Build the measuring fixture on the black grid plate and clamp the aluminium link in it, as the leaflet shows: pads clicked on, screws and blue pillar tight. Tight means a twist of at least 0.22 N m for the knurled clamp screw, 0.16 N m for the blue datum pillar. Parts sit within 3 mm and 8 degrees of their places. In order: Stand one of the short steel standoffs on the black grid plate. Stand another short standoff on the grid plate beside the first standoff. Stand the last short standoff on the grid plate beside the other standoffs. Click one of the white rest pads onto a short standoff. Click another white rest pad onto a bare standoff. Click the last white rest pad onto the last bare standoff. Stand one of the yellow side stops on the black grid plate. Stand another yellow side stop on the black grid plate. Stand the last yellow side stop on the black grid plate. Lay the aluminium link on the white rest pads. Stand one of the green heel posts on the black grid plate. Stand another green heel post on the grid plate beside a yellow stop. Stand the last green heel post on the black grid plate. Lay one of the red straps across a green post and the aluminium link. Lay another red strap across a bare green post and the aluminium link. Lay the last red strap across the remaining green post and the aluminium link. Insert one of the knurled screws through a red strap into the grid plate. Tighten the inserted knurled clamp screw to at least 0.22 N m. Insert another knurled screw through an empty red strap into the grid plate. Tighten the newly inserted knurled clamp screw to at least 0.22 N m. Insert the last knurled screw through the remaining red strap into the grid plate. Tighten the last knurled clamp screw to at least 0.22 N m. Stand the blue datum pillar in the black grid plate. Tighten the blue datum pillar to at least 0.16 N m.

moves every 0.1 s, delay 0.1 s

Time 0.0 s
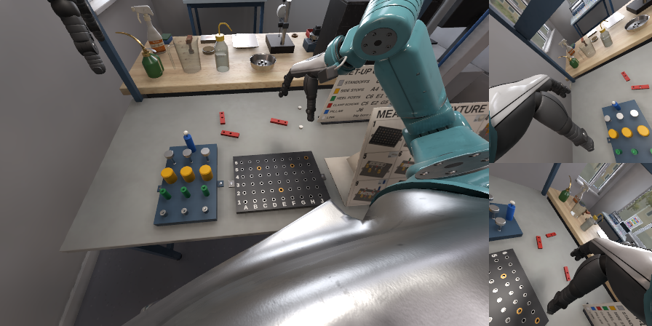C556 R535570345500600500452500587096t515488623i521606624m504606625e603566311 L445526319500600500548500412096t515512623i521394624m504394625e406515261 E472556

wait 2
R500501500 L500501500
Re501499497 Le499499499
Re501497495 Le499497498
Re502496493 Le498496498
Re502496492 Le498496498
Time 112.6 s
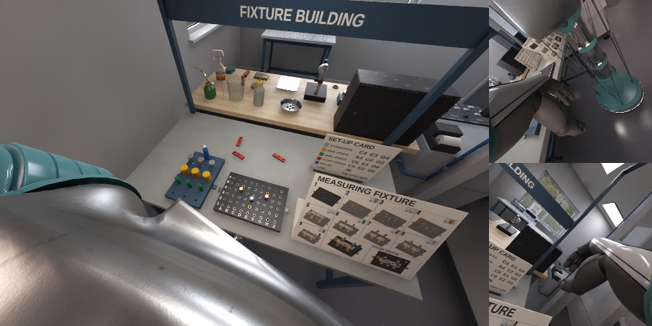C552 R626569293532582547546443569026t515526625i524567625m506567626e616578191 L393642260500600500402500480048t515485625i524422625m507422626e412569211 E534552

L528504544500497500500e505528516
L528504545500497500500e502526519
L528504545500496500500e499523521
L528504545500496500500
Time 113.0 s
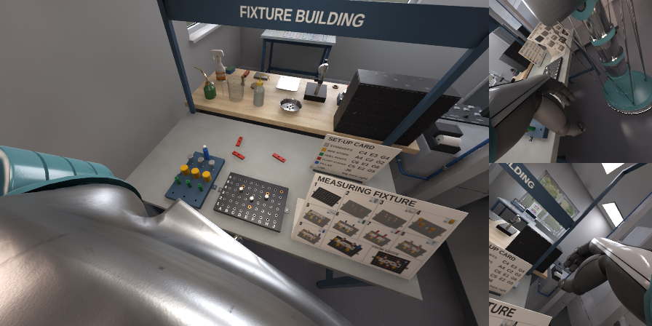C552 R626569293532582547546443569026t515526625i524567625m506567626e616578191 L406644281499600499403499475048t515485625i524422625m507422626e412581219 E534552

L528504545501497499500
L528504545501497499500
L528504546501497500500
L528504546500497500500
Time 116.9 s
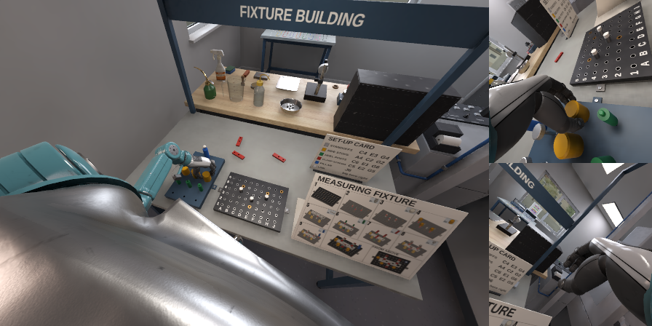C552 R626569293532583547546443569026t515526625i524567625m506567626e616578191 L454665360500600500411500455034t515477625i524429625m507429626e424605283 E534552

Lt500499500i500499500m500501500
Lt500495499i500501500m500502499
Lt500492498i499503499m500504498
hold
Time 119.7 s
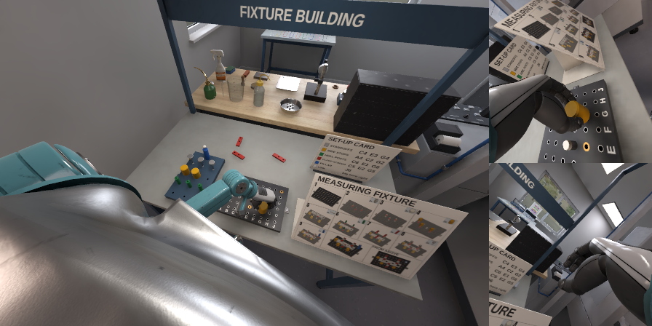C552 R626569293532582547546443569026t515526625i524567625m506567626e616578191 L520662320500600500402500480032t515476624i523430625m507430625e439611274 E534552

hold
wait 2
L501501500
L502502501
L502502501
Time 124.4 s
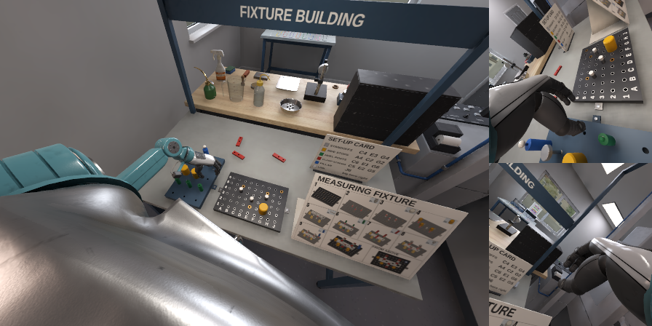C552 R626569293532582547546443569026t515526625i524567625m506567626e616578191 L456652356500600500408500460047t515484624i524422625m507422626e407594285 E534552

L458508524500496500500
L471522516500497501500
L484529509
L495528503
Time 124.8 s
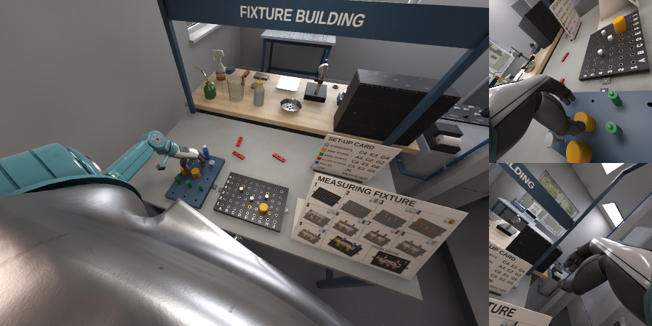C552 R626569293532582547546443569026t515526625i524567625m506567626e616578191 L441658365500600499410500456047t515484624i524422625m507422626e408594290 E534552

L499520501
L500510499
L500503500501499500500
hold
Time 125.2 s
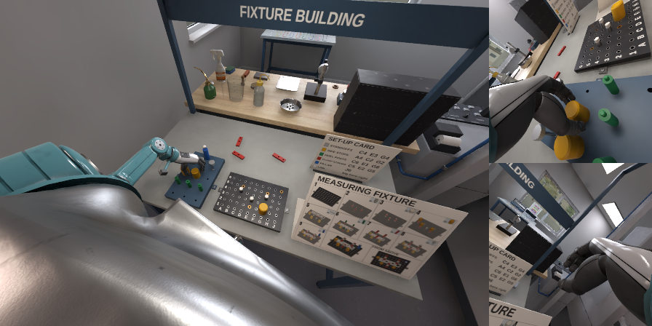C552 R626569293532583547546443569026t515526625i524567625m506567626e616578191 L440665365500600500410500456047t515484624i524422625m507422626e410595290 E534552

L500500500500500500500
hold
hold
Lt500494500i500505500m500506500
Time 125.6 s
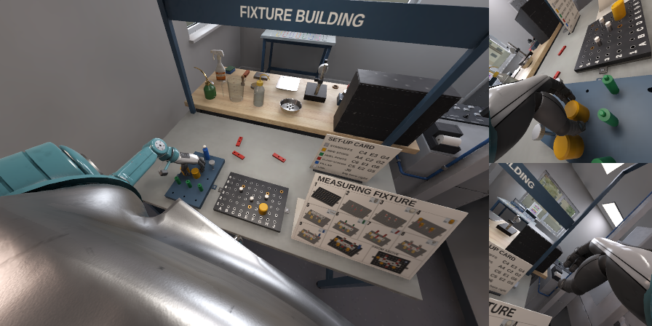C552 R626569293532583547546443569026t515526625i524567625m506567626e616578191 L440665365500600500411500455047t515484624i524422625m507422626e410595290 E534552

hold
Lt500494500i500505500m500506500
Lt500495500i500505500m500506500
Lt500496500i500505500m500506500
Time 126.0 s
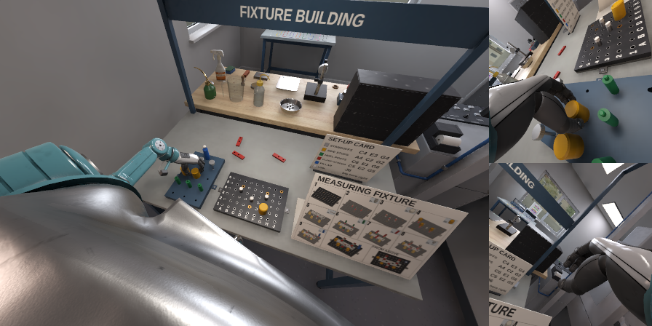C552 R626569293532583547546443569026t515526625i524567625m506567626e616578191 L440665365500600500411500455034t515478625i524428625m507429626e410595290 E534552

Lt500501500i500505500m500501499
Lt500497499i500501500m499502499
Lt501492498i500501499m499504498
Lt501490498i500502499
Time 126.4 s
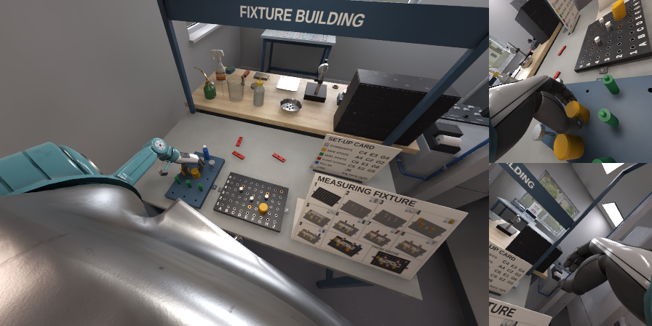C552 R626569293532583547546443569026t515526625i524567625m506567626e616578191 L440665365500600500411500455032t515477624i524430625m506430625e410595290 E534552

Li499503499m500505499
L500495500
L500485500
L507480495500501500500
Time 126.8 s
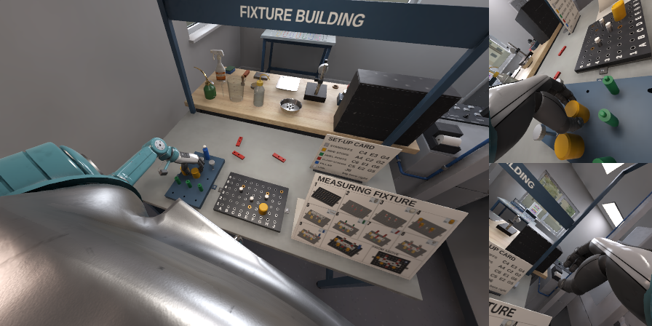C552 R626569293532583547546444569026t515526625i524567625m506567626e616578191 L440662365500600500411500455032t515477624i523430625m506430626e409594290 E534552

L518482487500503500500
L530488479500505500500
L537495474500506500500e503508485
L541499471500506500500
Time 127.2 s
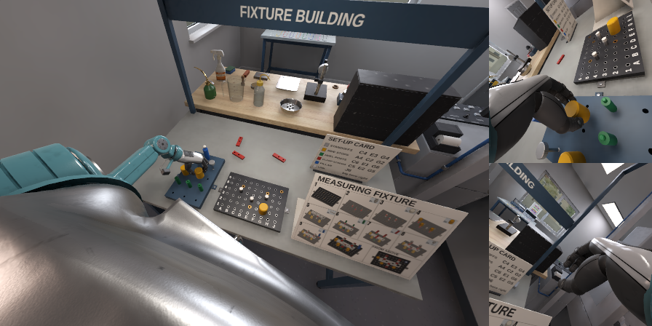C552 R626569293532582547546443569026t515526625i524567625m506567626e616578191 L449657359500600500408500460032t516477624i523430625m506430626e407594286 E534552

L542500471500506499500
L542500471499506499500t499493499i500504500
L542500471499506500500
L542499471500506500500
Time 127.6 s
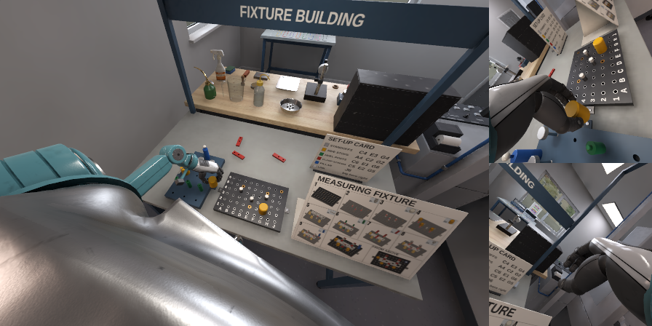C552 R626569293532583547546443569026t515526625i524567625m506567626e616578191 L467657347500600500405500468032t515477624i524430625m506431626e410598280 E534552

L542499471500506499500
L541500471500506499500e517512491
L540502472500506500500e519512491
L532506478500505500500e517510494
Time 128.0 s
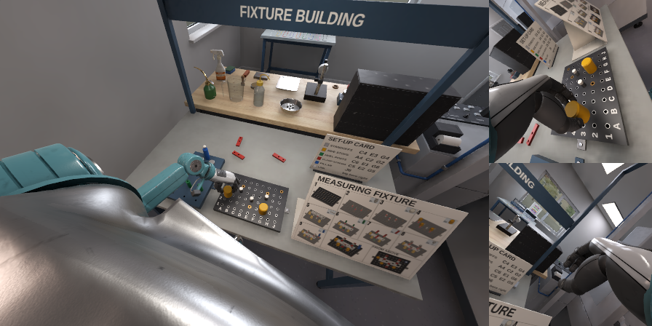C552 R626569293532583547546444569026t515526625i524567625m506567626e616578191 L485657335500600500403500476032t514477624i524430626m506431626e415602277 E534552

L518512488
L507514495
L502508498
hold
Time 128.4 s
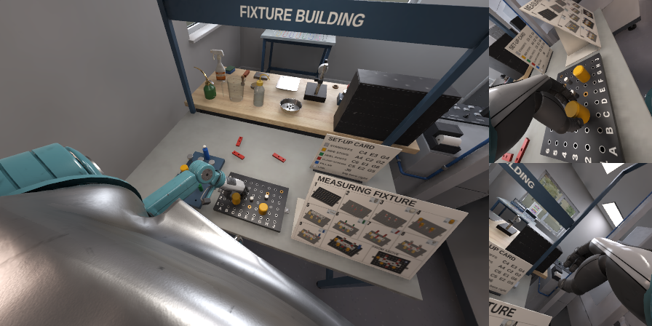C552 R626569293532583547546444569026t515526625i524567625m506567626e616578191 L492662330500600500402500479032t514477624i524430626m506431626e421606275 E534552

L500500500
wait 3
L500501500
L500502500
L501503500
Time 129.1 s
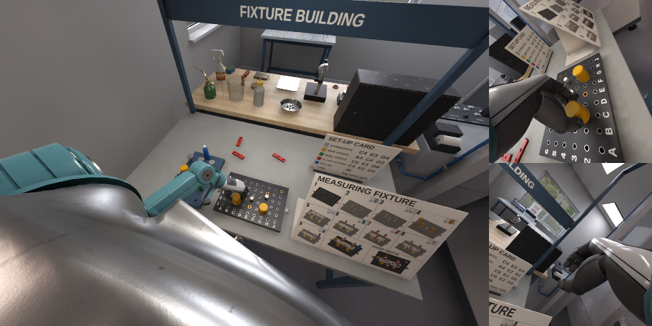C552 R626569293532582547546443569026t515526625i524567625m506567626e616578191 L492662330500600500402500479032t514477624i524430626m506431626e421606275 E534552

L500503500
L500505500
L500506500
L500506500
